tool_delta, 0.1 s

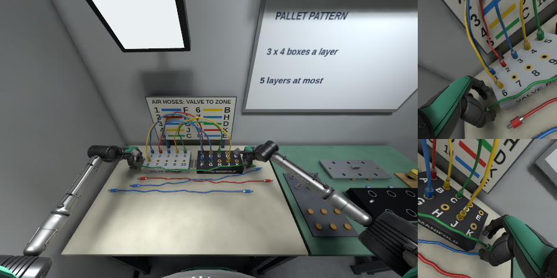R 192 552 456, -1 100 1, 1 -1 100, 30, tips 15 24 125, 24 70 126, 6 70 125, -10 40 66, -21 39 60. L -360 550 450, 1 100 2, 1 2 -100, 31, tips 15 -24 124, 24 -70 125, 7 -70 125, -10 -40 66, -21 -39 60. Base. Head 0 40. Camera 617, 0 65 76, 100 0 0

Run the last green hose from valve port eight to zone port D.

R497500497500490500501t500500500i500500500m500500500l500500500 L497500498500490501501t500500500i500500500m500499500r500500500l500500500 B500500500
